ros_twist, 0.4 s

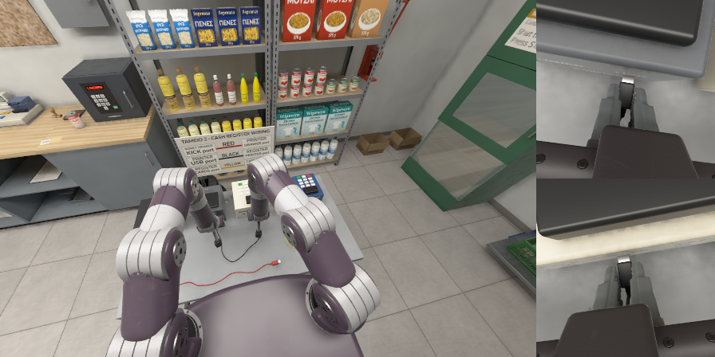R 501 -67 54, 47 1 -88, 0 -100 0, 15. L 500 131 52, 48 0 -88, 0 -100 0, 15. Base. Camera 19 -16 880, 64 -14 -75, -22 -98 0

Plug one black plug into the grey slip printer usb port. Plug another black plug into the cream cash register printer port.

right_twist: {linear: {x: 0.032, y: 0.002, z: 0.002}, angular: {x: 0.00, y: 0.00, z: 0.00}}
right_gripper: {position: 0.000}
left_twist: {linear: {x: 0.032, y: 0.000, z: 0.003}, angular: {x: 0.00, y: 0.00, z: 0.00}}
left_gripper: {position: 0.000}
cmd_vel: {linear: {x: -0.001, y: 0.000}, angular: {z: 0.000}}
